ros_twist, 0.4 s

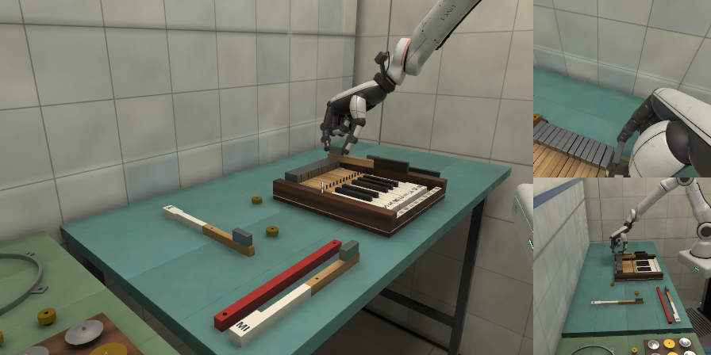R 588 -242 105, 11 43 -90, 94 -34 -5, 21, tips 21 36 177, 21 93 178, 9 63 93, -14 59 83, -31 58 75. Base. Camera 346 758 350, 39 -86 -31, -91 -41 -1

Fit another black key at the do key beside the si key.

twist: {linear: {x: 0.007, y: 0.013, z: -0.010}, angular: {x: 0.00, y: 0.02, z: 0.00}}
gripper: {position: 0.006}
thumb: {thumb_x: 0.000, thumb_y: 0.000, thumb_z: 0.000}
index: {index_x: 0.000, index_y: 0.000, index_z: 0.000}
middle: {middle_x: 0.000, middle_y: 0.000, middle_z: 0.000}
ring: {ring_x: 0.000, ring_y: 0.000, ring_z: 0.000}
little: {little_x: 0.000, little_y: 0.000, little_z: 0.000}
cmd_vel: {linear: {x: 0.000, y: 0.000}, angular: {z: 0.000}}
